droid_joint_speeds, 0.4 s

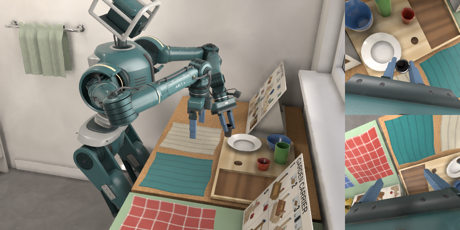R joints 109 53 -91 113 106 -99 60, 404 -219 1027, 0 0 -100, 0 100 0, 110. L joints 84 40 -93 115 -116 65 45, 472 76 884, 37 -26 -89, -57 -82 0, 32. Torso joints 346. Base. Camera 657 -1284 1616, -28 85 -45, 95 31 0

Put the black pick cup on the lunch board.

[0.00, 0.00, 0.00, 0.00, 0.00, 0.00, 0.00, 0.00, -0.16, -0.53, -0.03, -0.66, -0.03, -0.19, -0.29, 1.00, 0.000, 0.000, 0.000, 0.000]
